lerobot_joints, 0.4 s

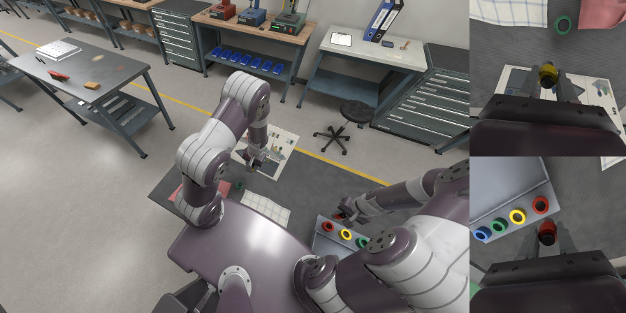R joints 17 27 24 117 1 12 -7, 358 -280 145, 1 0 -100, 19 98 0, 36. L joints -7 21 32 111 -2 16 8, 371 155 152, -1 1 -100, 2 100 1, 36. Torso joints 827. Base. Camera 2 35 848, 46 27 -85, 51 -86 0
{"right_j1.pos": 17.1, "right_j2.pos": 26.5, "right_j3.pos": 24.1, "right_j4.pos": 116.7, "right_j5.pos": 1.0, "right_j6.pos": 12.3, "right_j7.pos": -7.1, "right_grip.pos": 38, "left_j1.pos": -6.6, "left_j2.pos": 20.8, "left_j3.pos": 32.1, "left_j4.pos": 111.0, "left_j5.pos": -2.4, "left_j6.pos": 16.4, "left_j7.pos": 8.0, "left_grip.pos": 38, "t1.pos": 826.7, "forward.pos": 0.0, "left.pos": 0.0, "turn_left.pos": 0.0}

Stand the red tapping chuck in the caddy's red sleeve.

{"right_j1.pos": 20.0, "right_j2.pos": 30.6, "right_j3.pos": 27.2, "right_j4.pos": 115.6, "right_j5.pos": -1.5, "right_j6.pos": 6.5, "right_j7.pos": -6.1, "right_grip.pos": 25, "left_j1.pos": -22.1, "left_j2.pos": 25.5, "left_j3.pos": 29.2, "left_j4.pos": 104.0, "left_j5.pos": -0.2, "left_j6.pos": 21.6, "left_j7.pos": 16.4, "left_grip.pos": 24, "t1.pos": 826.9, "forward.pos": -0.2, "left.pos": -0.1, "turn_left.pos": 0.0}
